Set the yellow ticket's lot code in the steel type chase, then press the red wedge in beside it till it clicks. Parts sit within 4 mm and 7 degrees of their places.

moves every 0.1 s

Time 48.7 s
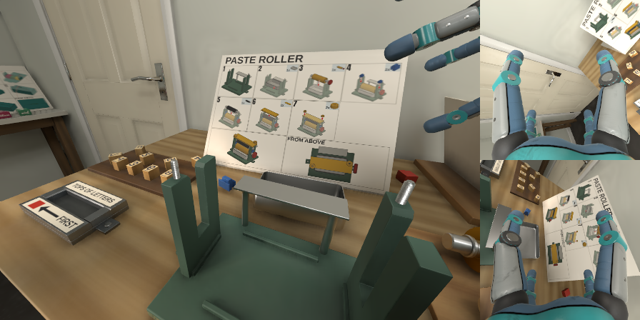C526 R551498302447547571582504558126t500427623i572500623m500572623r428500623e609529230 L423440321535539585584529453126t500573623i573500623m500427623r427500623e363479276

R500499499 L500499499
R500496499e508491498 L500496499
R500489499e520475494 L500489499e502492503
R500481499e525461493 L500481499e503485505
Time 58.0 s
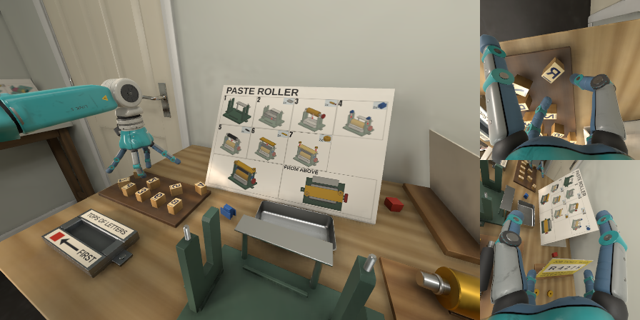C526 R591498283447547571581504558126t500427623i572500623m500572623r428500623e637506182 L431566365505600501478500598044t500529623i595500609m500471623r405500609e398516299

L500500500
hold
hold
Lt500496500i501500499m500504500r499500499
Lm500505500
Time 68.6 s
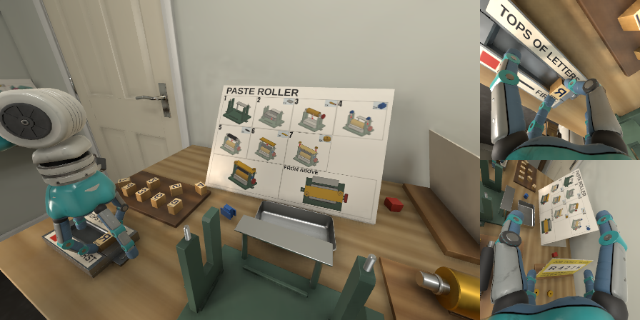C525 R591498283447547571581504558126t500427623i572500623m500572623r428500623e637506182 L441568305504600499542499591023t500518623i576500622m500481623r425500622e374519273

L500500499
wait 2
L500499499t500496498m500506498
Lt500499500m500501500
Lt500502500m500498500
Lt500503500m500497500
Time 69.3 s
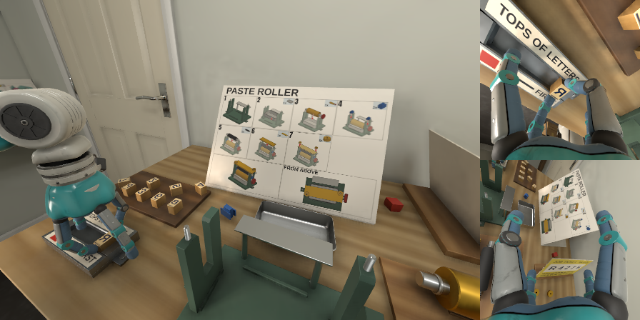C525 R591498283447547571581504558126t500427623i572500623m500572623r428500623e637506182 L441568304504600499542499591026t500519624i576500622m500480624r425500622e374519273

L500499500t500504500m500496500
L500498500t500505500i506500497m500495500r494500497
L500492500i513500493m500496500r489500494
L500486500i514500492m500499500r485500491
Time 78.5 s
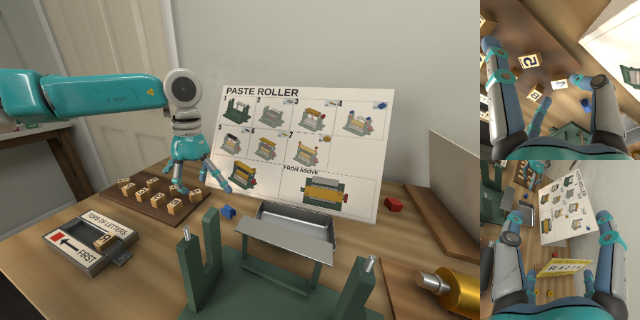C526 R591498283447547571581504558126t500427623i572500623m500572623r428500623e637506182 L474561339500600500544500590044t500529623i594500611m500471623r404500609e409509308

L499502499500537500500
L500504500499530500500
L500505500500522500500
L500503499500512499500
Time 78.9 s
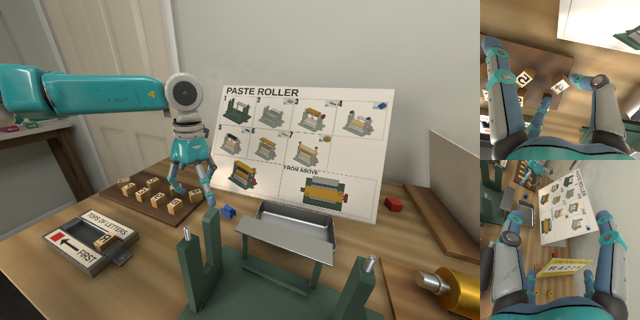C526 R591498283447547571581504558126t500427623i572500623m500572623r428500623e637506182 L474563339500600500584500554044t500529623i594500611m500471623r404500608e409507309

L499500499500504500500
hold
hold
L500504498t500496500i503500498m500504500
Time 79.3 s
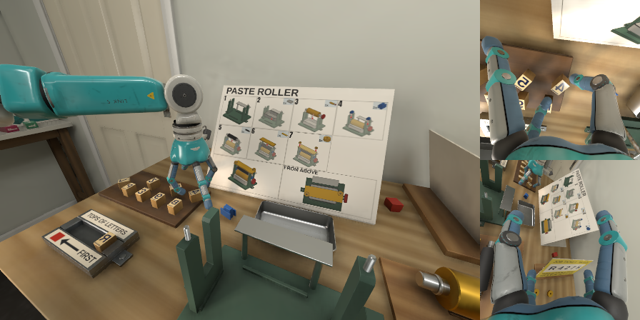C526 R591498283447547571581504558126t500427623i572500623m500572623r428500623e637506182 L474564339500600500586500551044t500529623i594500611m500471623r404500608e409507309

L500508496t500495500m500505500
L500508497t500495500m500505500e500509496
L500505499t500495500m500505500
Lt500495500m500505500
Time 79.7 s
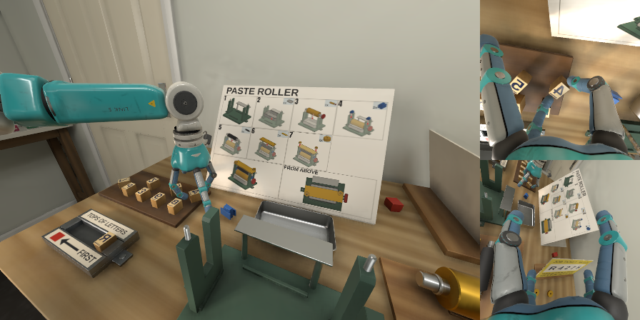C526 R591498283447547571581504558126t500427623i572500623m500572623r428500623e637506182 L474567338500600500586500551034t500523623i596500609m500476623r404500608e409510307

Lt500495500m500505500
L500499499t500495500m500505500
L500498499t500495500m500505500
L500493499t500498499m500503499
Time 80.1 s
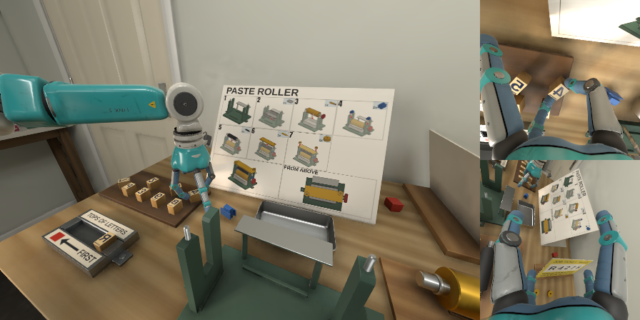C526 R591498283447547571581504558126t500427623i572500623m500572623r428500623e637506182 L474567338500600500586500551025t500518624i596500609m500480624r404500608e409510307

L499486499t500496497i497500502m500508496r503500502
L498481499500499500500t500494496i495500504m500512494r505500504
L496480497500498500500i495500504m500510495r505500504
L488484490500495500500t500492497i495500504m500510496r505500504
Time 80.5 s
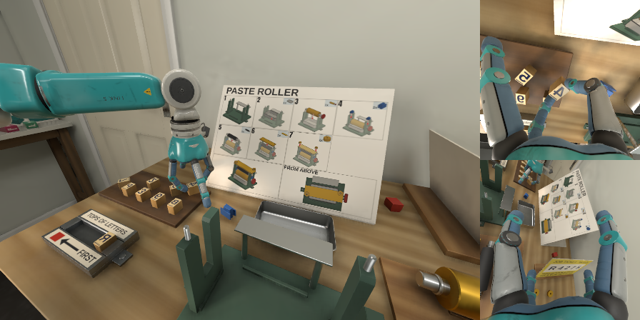C526 R591498283447547571581504558126t500427623i572500623m500572623r428500623e637506182 L473562338500600500585500552024t500518623i593500611m500481623r407500611e407507308

L479489482500492500500i495500504r505500504
L472494476500488500500i495500504r505500504
L469497473500485500500t500493497i494500504r506500504
L467499471499483500500
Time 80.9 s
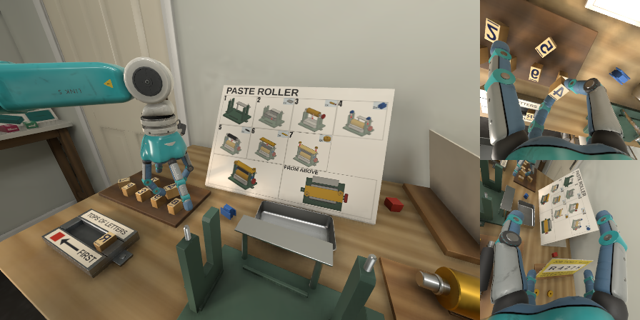C526 R591498283447547571581504558126t500427623i572500623m500572623r428500623e637506182 L462558328500600500575500566024t500518623i587500616m500481623r413500616e395505303

L467499472500483500500i494500504r506500504
L467499473500483500500i494500503r506500503
L467499472500483500500
L466499471500484500500i496500502r504500502
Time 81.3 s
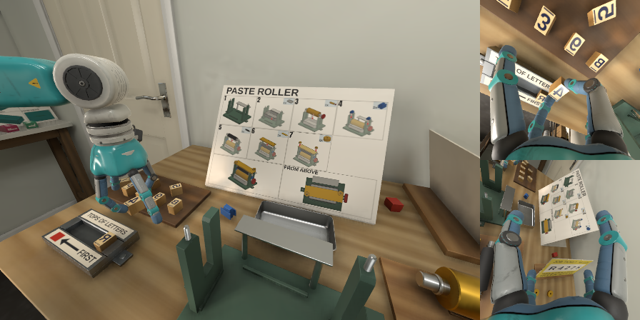C526 R591498283447547571581504558126t500427623i572500623m500572623r428500623e637506182 L450558318500600500558500581024t500518623i581500619m500481623r419500619e380501293

L467500472500486500500i496500502r505500502
L475503479499490500500
L484505486499494500500
L492504493
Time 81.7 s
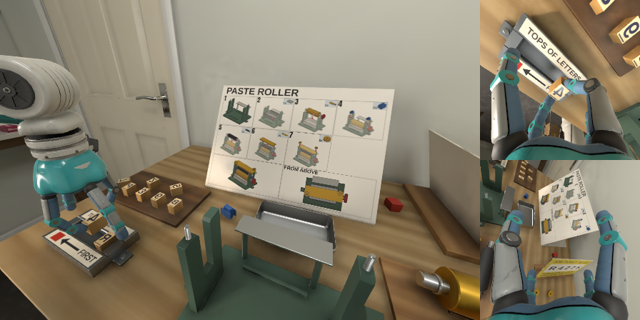C525 R591498283447547571581504558126t500427623i572500623m500572623r428500623e637506183 L437560307500600500542500591024t500518623i577500621m500481623r424500621e369495283

hold
hold
hold
L501506501500499500500
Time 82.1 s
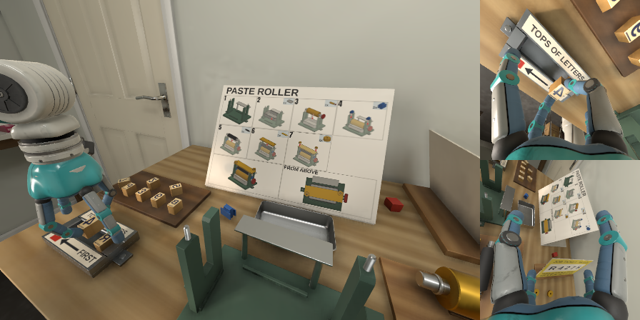C526 R591498283447547571581504558126t500427623i572500623m500572623r428500623e637506182 L436560306500600500541500591024t500518623i576500622m500481623r425500621e369495283

L502513501
L502514500500499500500
L502512499
L501509498
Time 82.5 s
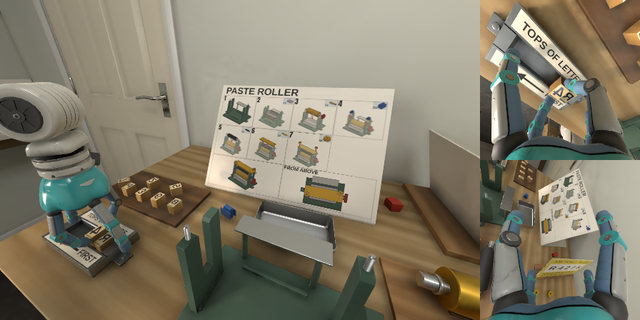C525 R591498283447547571581504558126t500427623i572500623m500572623r428500623e637506182 L437567306500600500540500592024t500518623i576500622m500481623r425500621e370499283

L501505499
L501502499
hold
hold
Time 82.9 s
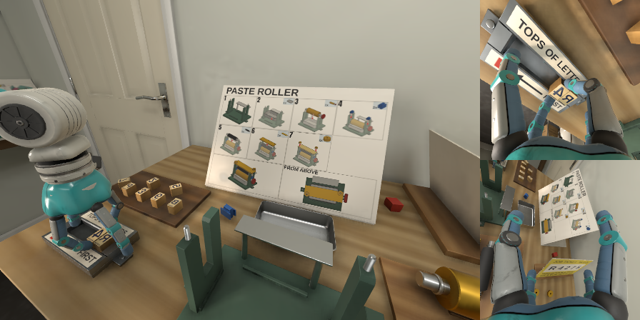C525 R591498283447547571581504558126t500427623i572500623m500572623r428500623e637506182 L437568306500600500540500592023t500518623i576500622m500481623r425500621e371500283

hold
Lt500497499m500505498
L500498500t500501500m500501500
Lt500502500m500498500
Lt500503500m500497500
Lt500503500m500496500
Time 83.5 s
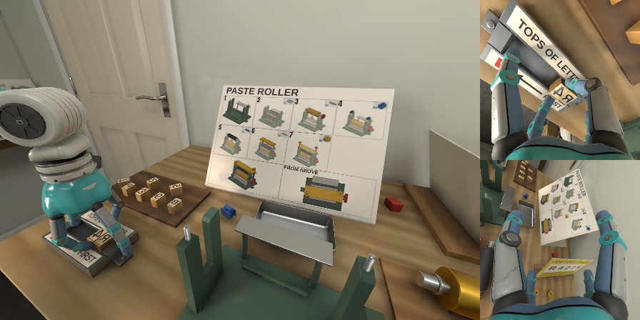C526 R591498283447547571581504558126t500427623i572500623m500572623r428500623e637506182 L437568306500600500540500592028t500520623i576500622m500479623r425500621e371500283

L499498500t500507500i506500497m500492500r494500497
L499492500t500507500i512500493r489500494
L500486500t500506500r485500491
L501483504i511500493r488500493
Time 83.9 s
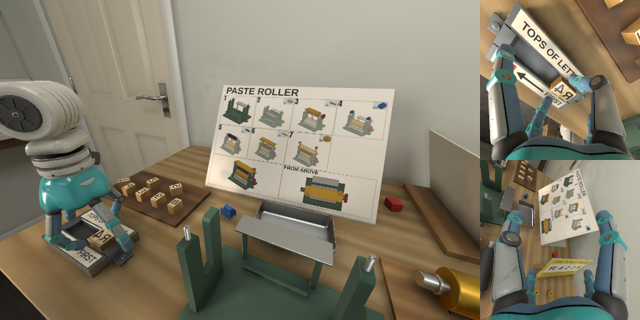C526 R591498283447547571581504558126t500427623i572500623m500572623r428500623e637506182 L437566306500600500540500592041t500527623i583500618m500473623r418500618e370498283

L501484511500501500500i510500493r492500495
L502489521500502500500i508500494r494500496
L503495531500504500500r495500496
L504498540500505500500i503500497
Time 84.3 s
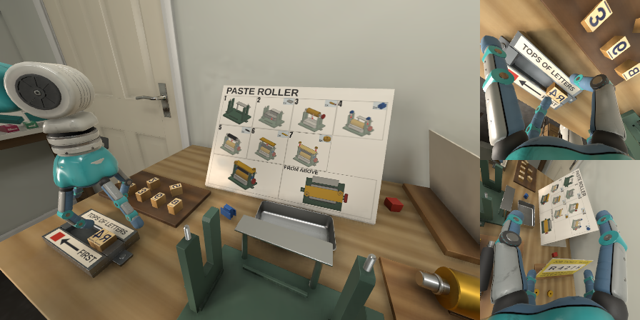C525 R591498283447547571581504558126t500427623i572500623m500572623r428500623e637506183 L438560313500600500542500591044t500529623i594500610m500471623r407500611e373497287

L504499545500506500500
L505499549500507500500r499500499
L505500549500507500500i503500497
L505500548501506500500i503500497
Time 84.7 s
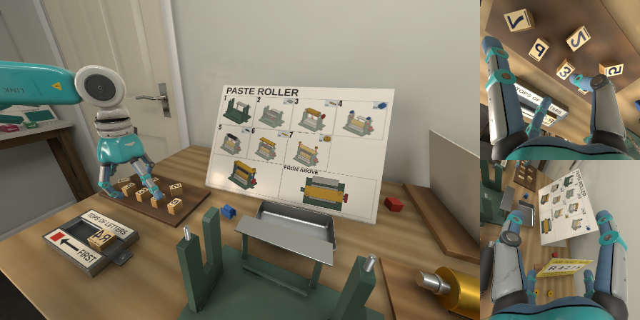C526 R591498283447547571581504558126t500427623i572500623m500572623r428500623e637506182 L440560333500600499550501586044t500529623i594500611m500471623r405500610e382500295

L504501544501505500500
L503505532501504500500
L502509520
L500506509501501500500
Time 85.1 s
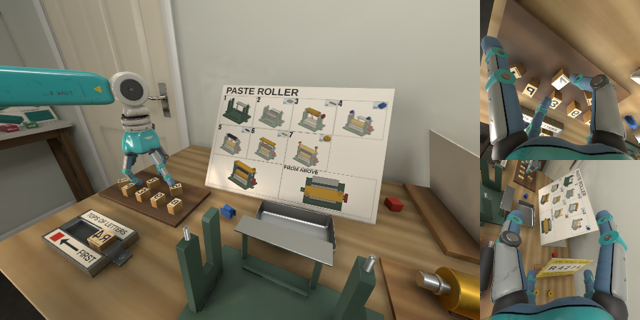C526 R591498283447547571581504558126t500427623i572500623m500572623r428500623e637506182 L442563351500600500556500583044t500529623i594500611m500471623r405500610e390503301

L499501502
Lr498500498
hold
hold
hold
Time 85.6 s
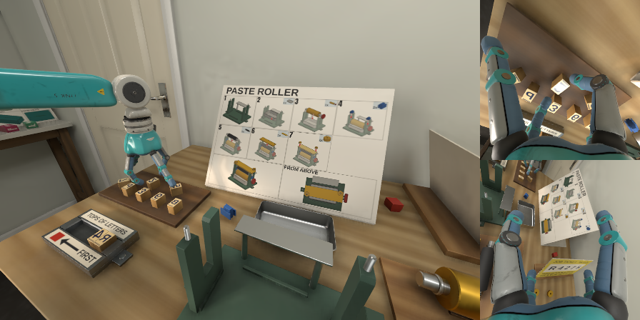C526 R591498283447547571581504558126t500427623i572500623m500572623r428500623e637506182 L442564352500600500557500582044t500529623i594500611m500471623r405500610e390503301

L500503499500501501500t500495500i502500498m500506500r499500499
L501508498499502501500
L501508499t500495500
L500504500t500495500m500506500
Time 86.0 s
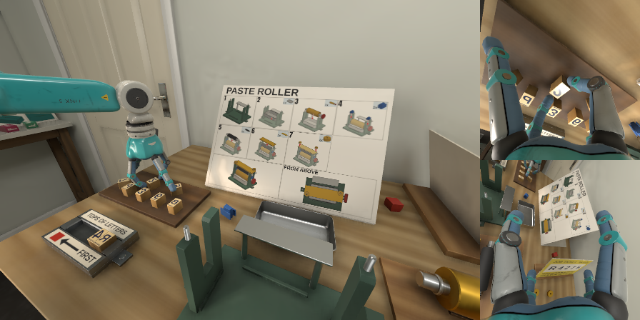C526 R591498283447547571581504558126t500427623i572500623m500572623r428500623e637506182 L442567352499600499558501581034t500524623i593500611m500476623r406500610e392504301

L500501499t500495500i503500497m500506500r498500498
Lt500495500m500506500
Lt500495500m500506500
L500498500t500499500m500503499
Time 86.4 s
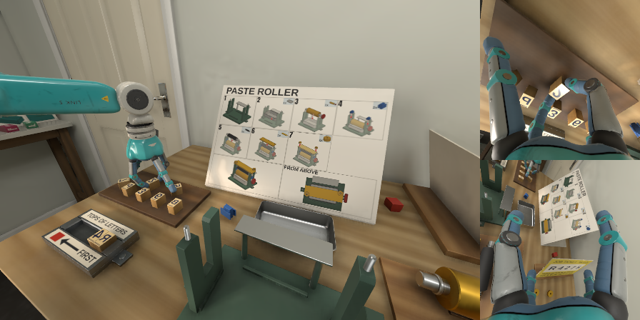C526 R591498283447547571581504558126t500427623i572500623m500572623r428500623e637506182 L442567351499600500558501581025t500519624i593500612m500481624r406500611e392505301

L499492500t500496498i502500498m500508496r499500499
L499486499t500493496i499500501m500512494r502500502
L499481498501504500500i496500503m500510495r505500504
L499480495500511500500t500492497i495500504m500510496r506500505
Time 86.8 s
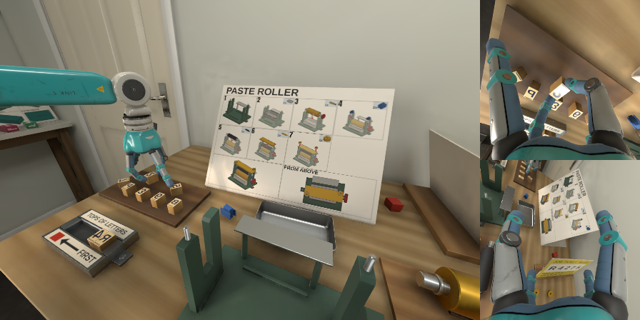C526 R591498283447547571581504558126t500427623i572500623m500572623r428500623e637506182 L442561351499600500562500578024t500519623i590500614m500482623r409500613e390502301

L497484487500522499500t500492497i495500503r506500504
L495491480500533499500i495500503r505500503
L495495477499539500500r504500502
L495497478499540500500i494500503m500511495r505500503
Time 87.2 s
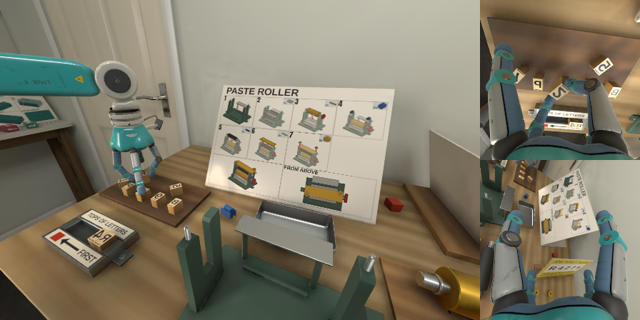C525 R591498283447547571581504558126t500427623i572500623m500572623r428500623e637506182 L440558343499600500592501539024t500519623i585500617m500482623r415500617e385498299

L495499480500541499500i494500503r506500503
L495499480500541499500
L495499480499541500500i494500503r505500503
L496499481499541500500r505500502
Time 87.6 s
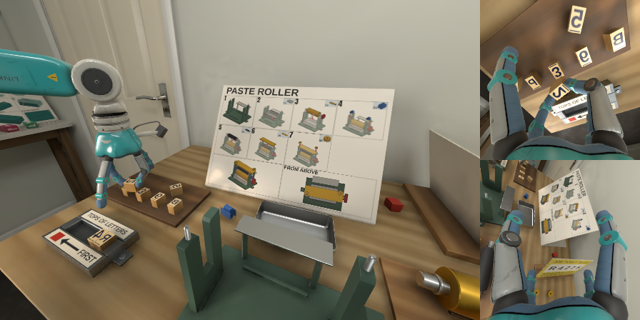C525 R591498283447547571581504558126t500427623i572500623m500572623r428500623e637506182 L438558335500600500599501486023t500519623i579500620m500482623r421500620e379494295

L496499481499541499500
L495498481500541499500
L495498482500541499500
L496499482500542500500
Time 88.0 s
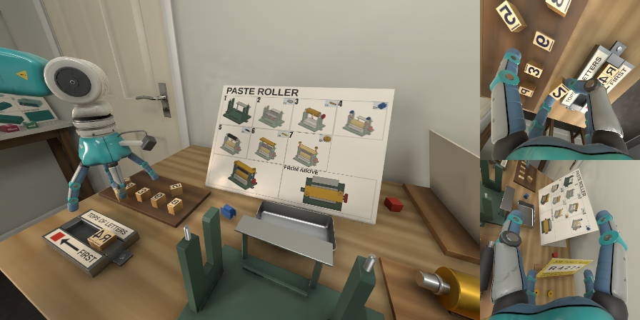C525 R591498283447547571581504558126t500427623i572500623m500572623r428500623e637506182 L436558326500600500567500426023t500519623i576500622m500482623r425500622e375490292

L496499481500542500500
L495499481499541500500
L495499480499541500500
L495498479500540499500
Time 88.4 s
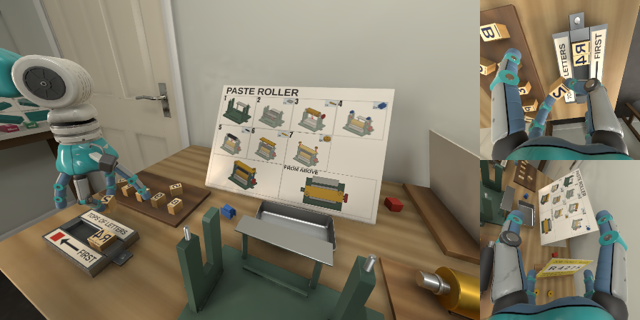C526 R591498283447547571581504558126t500427623i572500623m500572623r428500623e637506182 L434558318500600500511500401023t500519623i576500622m500482623r425500622e372486289

L495499477500540499500
L495501477500537500500
L496503481500528500500
L496505486499519500500
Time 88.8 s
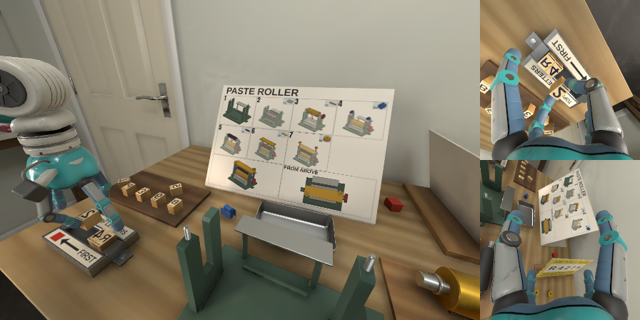C525 R591498283447547571581504558126t500427623i572500623m500572623r428500623e637506182 L433559310500600500466501406023t500519623i576500622m500482623r425500622e369482285

L498503493499510500500
hold
hold
L500506500
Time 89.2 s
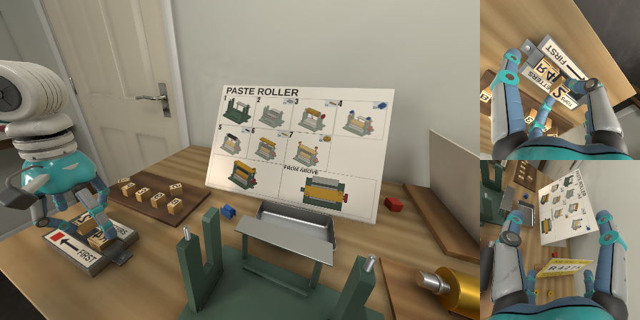C526 R591498283447547571581504558126t500427623i572500623m500572623r428500623e637506182 L432560308500600500458500409023t500519623i576500622m500482623r425500622e368482285

L500514501
L500516500500499500500
L501512500
L502508499
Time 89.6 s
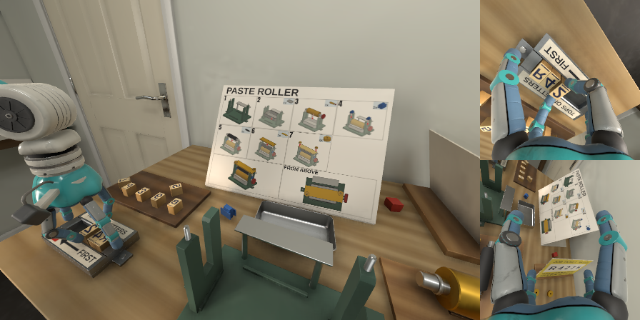C526 R591498283447547571581504558126t500427623i572500623m500572623r428500623e637506182 L432566308500600500459500409023t500519623i576500622m500482623r425500622e369487285

L501504499501500500500
L500501499
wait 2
Lt500496498m500505498
Lt500499500m500501500
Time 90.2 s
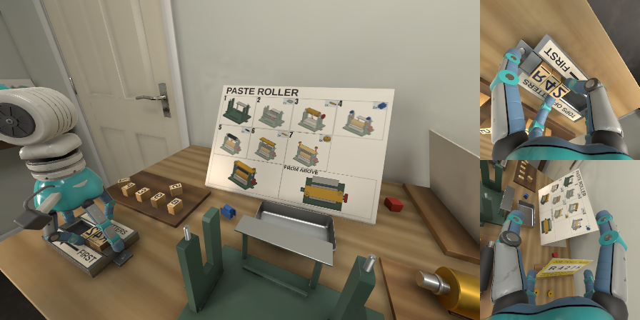C526 R591498283447547571581504558126t500427623i572500623m500572623r428500623e637506182 L433568308500600500459500409023t500519623i576500622m500482623r425500622e369488285

L500498500t500502500m500498500
Lt500503500m500497500
L500499500t500504500m500496500
L500498499t500507500i506500497m500492500r494500497
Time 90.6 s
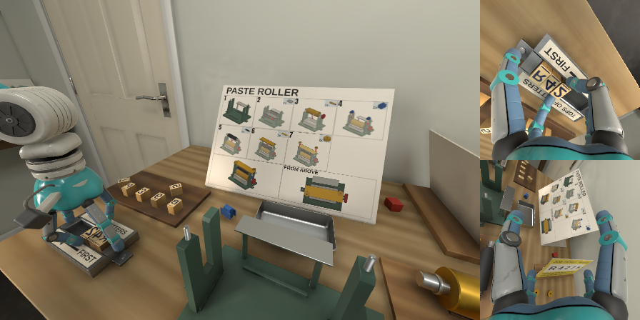C526 R591498283447547571581504558126t500427623i572500623m500572623r428500623e637506182 L433568308500600500459500409029t500522623i576500622m500479623r425500622e369488285

L500492499t500507500i513500493m500492500r487500493
L500486501500499500500i514500492r487500493
L498483505500493500500i512500492r486500491
L497484511500485500500i509500493r490500493
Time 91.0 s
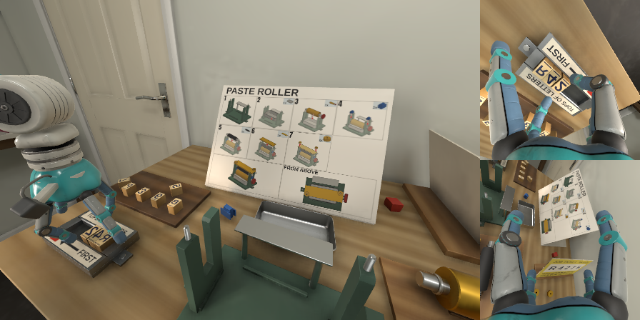C526 R591498283447547571581504558126t500427623i572500623m500572623r428500623e637506182 L432563309500600500463500407044t500529623i589500615m500472623r412500615e369485285

L495489519500474500500i507500494r493500494
L493495525500464500500r496500496
L494498526500460500500
L494499525500459501500r498500499
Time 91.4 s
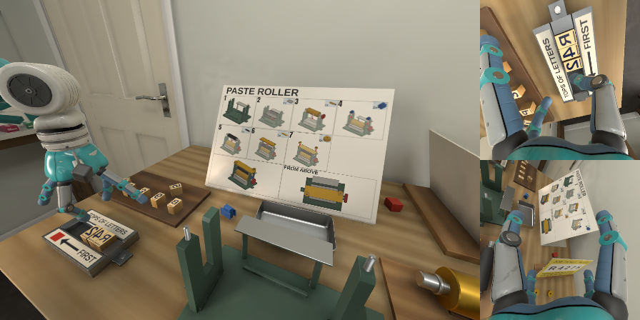C526 R591498283447547571581504558126t500427623i572500623m500572623r428500623e637506182 L430560319500600500511500401044t500529623i595500609m500471623r405500609e369485286

L494499523500458501500r499500500
L494499522501458500500
L495499522501458500500
L495499522500458501500
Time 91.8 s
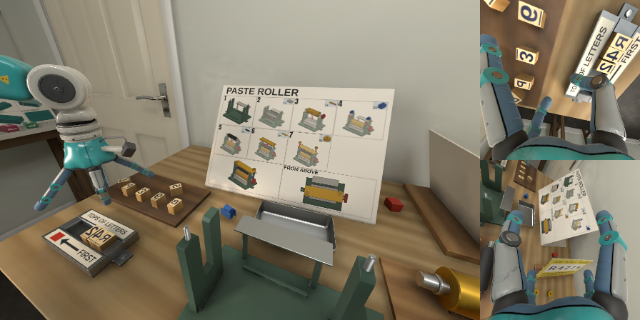C525 R591498283447547571581504558126t500427623i572500623m500572623r428500623e637506182 L428560329500600500568500427044t500529623i596500609m500471623r404500609e371488288

L494499522500458501500
L494499522501458500500
L494499523501458500500r500500499
L494499524500458501500
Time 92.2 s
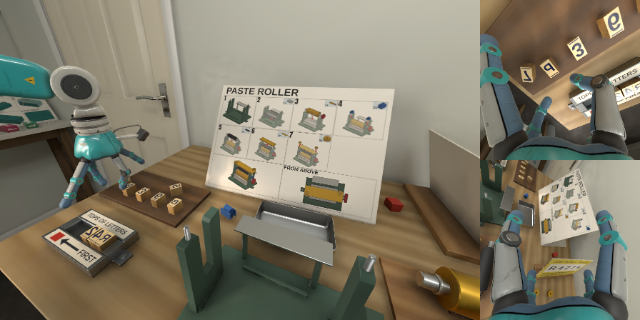C525 R591498283447547571581504558126t500427623i572500623m500572623r428500623e637506182 L425560339500600500598500482044t500529623i596500609m500471623r404500609e374491291

L494500525500459501500
L494502525500462501500
L495506520501471500500r498500498
L496509513501481500500r498500498
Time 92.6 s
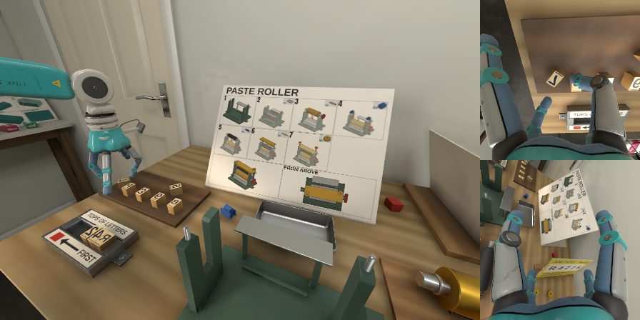C526 R591498283447547571581504558126t500427623i572500623m500572623r428500623e637506182 L423561349500600499595500532044t500529623i596500609m500471623r407500612e379495294

L498506506500490500500r498500498
Lr498500498
Lr498500498
Lr498500498
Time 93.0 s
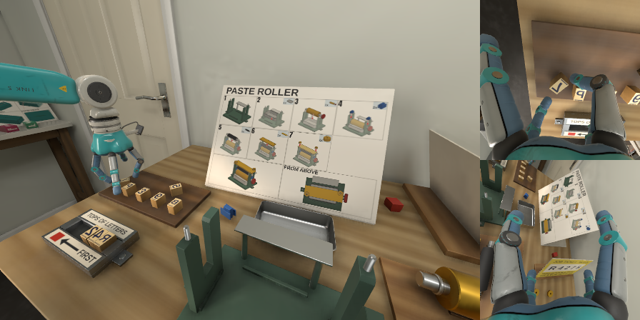C526 R591498283447547571581504558126t500427623i572500623m500572623r428500623e637506182 L422564352500600499590500544044t500529623i596500609m500471623r409500613e380496295

L499499500501501501500t500495500m500505500r495500495
L499503500t500494500
L500506501501501500500t500494500m500506500
L500506500t500494500m500506500
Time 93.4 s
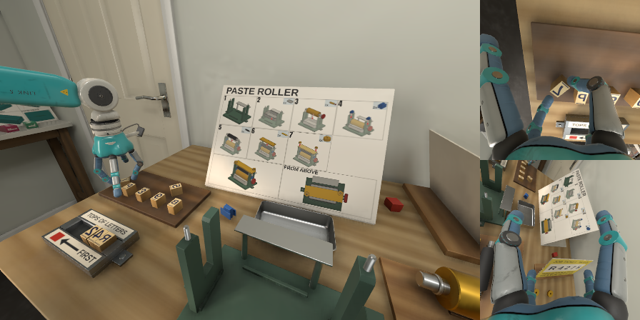C526 R591498283447547571581504558126t500427623i572500623m500572623r428500623e637506182 L422566352500600501590500543033t500523623i596500609m500476623r408500612e380497295

L499504500t500494500m500506500
Lt500494500m500506500
Lt500494500m500506500
L500499499t500498499m500504499
L500498499t500495497i498500502m500509496r498500498
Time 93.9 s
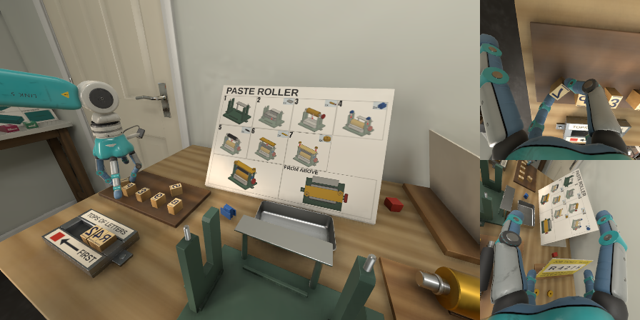C526 R591498283447547571581504558126t500427623i572500623m500572623r428500623e637506182 L422567352500600501590500543025t500518624i596500609m500480624r408500612e380497295

L500492499t500493496i495500504m500512494r501500501
L500485499500501500500r504500503
L500480497500506500500t500491497i495500504m500512495r504500503
L501480493500513500500i495500504m500511495r504500503
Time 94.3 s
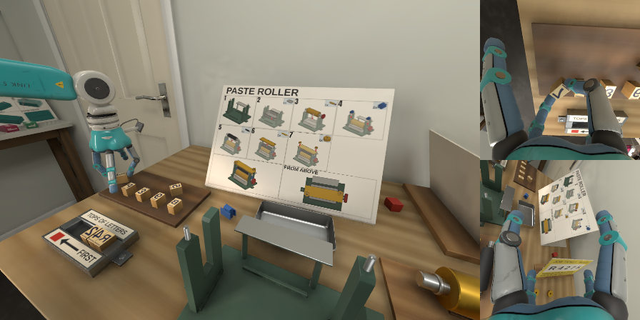C526 R591498283447547571581504558126t500427623i572500623m500572623r428500623e637506182 L422562351499600500592500539023t500518623i591500612m500481623r411500615e379495295

L502485484500524500500i495500504r505500503
L502491476500534499500i494500504
L503496473500540499500t500492496i494500504
L503498475500542499500i494500504m500512495r504500502
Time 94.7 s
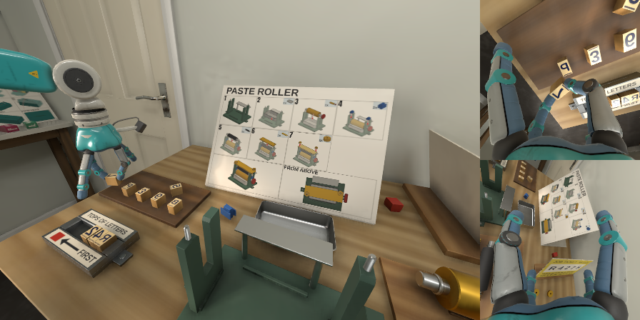C525 R591498283447547571581504558126t500427623i572500623m500572623r428500623e637506182 L423558343500600501600500493023t500518624i585500617m500481623r416500618e374490291

L503499477499542500500i494500503r505500503
L503499477499543500500i495500503r505500503
L503498477500543499500
L502498477500543499500i496500502
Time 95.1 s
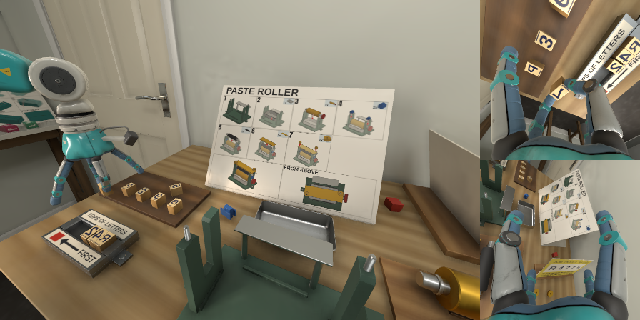C526 R591498283447547571581504558126t500427623i572500623m500572623r428500623e637506182 L425558331501600501570500429023t500518623i579500620m500481623r421500621e371486287

L502499478500543500500
L503499478499543500500
L503499477499542499500
L503499475499542499500
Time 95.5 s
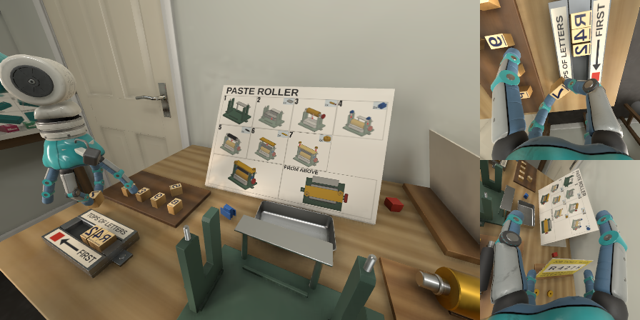C526 R591498283447547571581504558126t500427623i572500623m500572623r428500623e637506182 L426558323501600500521500402023t500518623i577500622m500481623r422500621e368482284

L503499474500542500500
L503500474500539500500
L503503478500530499500
L502506484500520499500
